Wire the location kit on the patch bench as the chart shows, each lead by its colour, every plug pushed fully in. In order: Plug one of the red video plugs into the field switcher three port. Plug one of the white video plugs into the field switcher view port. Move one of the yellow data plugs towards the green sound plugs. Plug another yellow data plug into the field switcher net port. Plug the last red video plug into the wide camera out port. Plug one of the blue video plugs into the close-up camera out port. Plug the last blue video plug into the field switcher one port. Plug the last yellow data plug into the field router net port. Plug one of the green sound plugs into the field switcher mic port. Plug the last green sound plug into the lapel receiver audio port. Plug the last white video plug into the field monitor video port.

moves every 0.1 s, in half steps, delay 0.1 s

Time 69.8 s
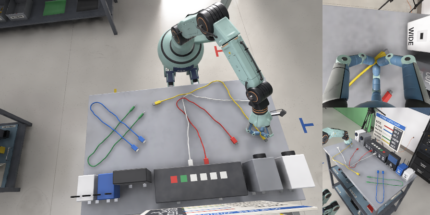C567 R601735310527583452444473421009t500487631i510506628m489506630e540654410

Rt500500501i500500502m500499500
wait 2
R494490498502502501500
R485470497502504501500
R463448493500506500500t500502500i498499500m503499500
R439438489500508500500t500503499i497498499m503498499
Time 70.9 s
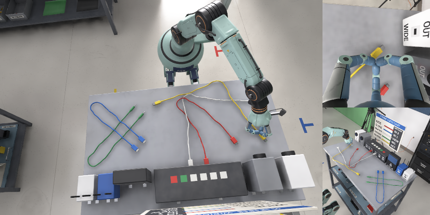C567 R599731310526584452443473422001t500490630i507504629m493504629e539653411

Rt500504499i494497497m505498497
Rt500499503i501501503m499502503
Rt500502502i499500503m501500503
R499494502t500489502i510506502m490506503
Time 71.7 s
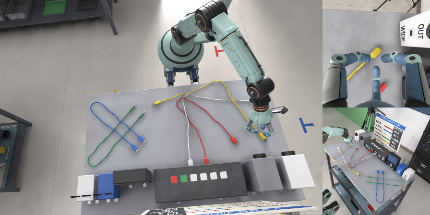C567 R599725312525584453443473422028t500478633i519511633m481511633e538651413

R499446509519500508500t500476512i527515514m473515514
R500448507523500512500t500476513
R503456507522500511500
R501468506516500509500m496503501
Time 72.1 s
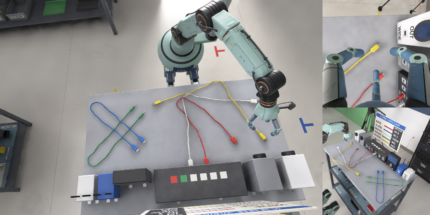C567 R598714315519592465445480419082t500453645i544525646m456525646e541654410

R500482503508500506500i501501500
R500496500503500502500t500498500
hold
Rt500499500
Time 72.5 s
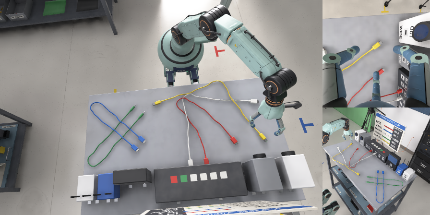C567 R598711315516594470446483418089t500448647i546526647m455526647e542656408

hold
hold
R497506498495498497500t500508500i493496500m507496500
R495516497487496493500t500512496i490494496m510494496
R493536500484496491500t500512495i490494495m510494495
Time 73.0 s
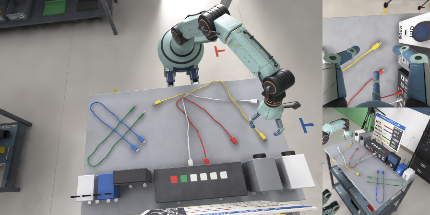C567 R598712315519592466446481418076t500454646i540523646m460523646e541654410

R490556503484496491500t500510491i489494489m511494489
R491564506484496491500t500512489i489494489m511494489
R495560507484496491500t500511491i490494492m510494492
R499548504487496493500i491495496m509495496
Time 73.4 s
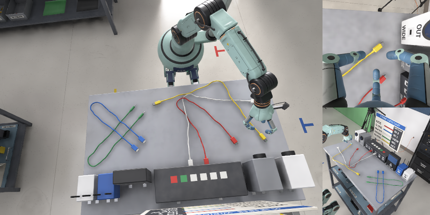C567 R596725315526586456447475419045t500469634i526515634m474515634e536650414

R502534501493498495500m506496499
R501520498497500498500t500502499
Rt500505500i498499500
Rt500496502i497498499m503498499
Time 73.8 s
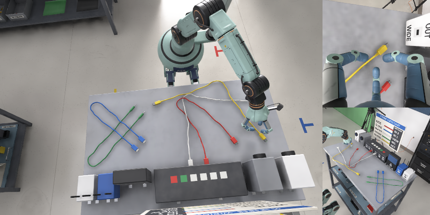C567 R597730315528584453447473419033t500474632i521512633m479512633e536650414

Rt500501499i493496497m506496497
Rt500502499i499499499m502499499
Rt500507497i497498498m504498498
R499496502t500503501i503502502m497502502
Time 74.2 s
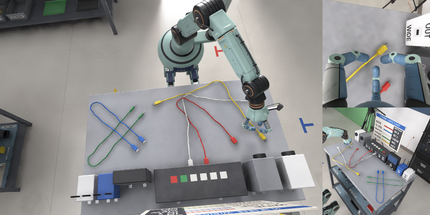C567 R597730315528584453447473419026t500476632i517510631m483509631e536650414

R498478506t500501501
R496460509i503502502
R493454510
R494460508t500495500i505503500m495503500
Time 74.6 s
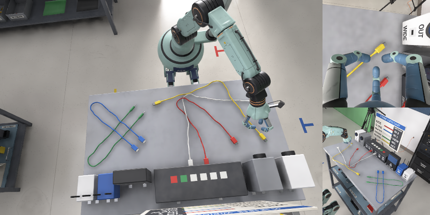C567 R596722317528584453447473419029t500477633i519511633m481511633e534647417

R499478504t500489504i515508509m485509509
R502492501t500486508m486508508
Rt500489507
Rt500494504
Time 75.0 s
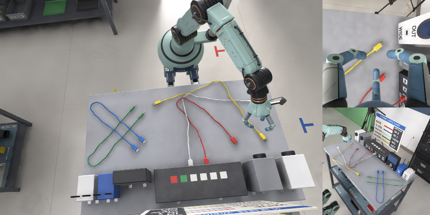C567 R595720317528584453447473419059t500463640i533519641m467519641e534647418

Rt500496502i501501500
Rt500499501
hold
hold
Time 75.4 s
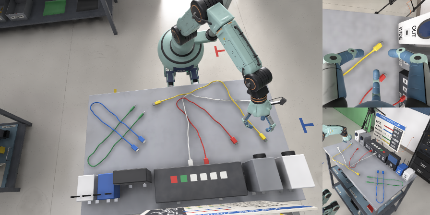C567 R595720317528584454447473419062t500461642i534520641m466519641e534647418

hold
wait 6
Rt500502498i495497493m505497493
Rt500510493i490494491m511494491
Rt500511492i490494493m510494493
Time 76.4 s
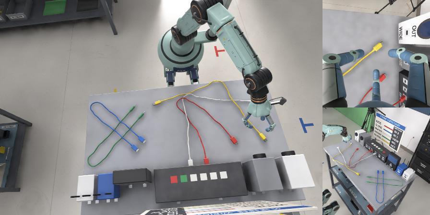C567 R595720317528584454447473419056t500462640i531518638m469518637e534647418

Ri491495497m509495497
Rt500504497
Rt500502499
Rt500503499
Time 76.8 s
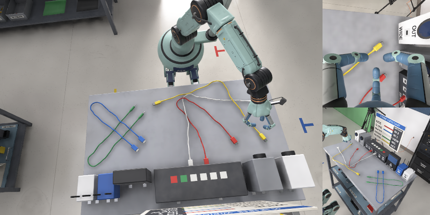C567 R595720317528584453447473419034t500473633i521512633m479512632e534647418

Rt500494501i498499499m502499499
Rt500503500i499500500m500500501
hold
Ri501500500m499500500
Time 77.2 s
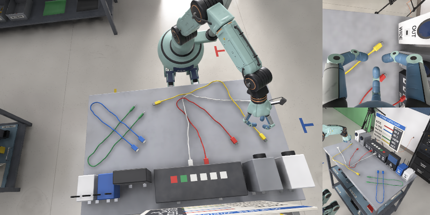C567 R595720317528584454447473419032t500473633i519511632m480511633e534647418

hold
hold
hold
R500504500
R502522494
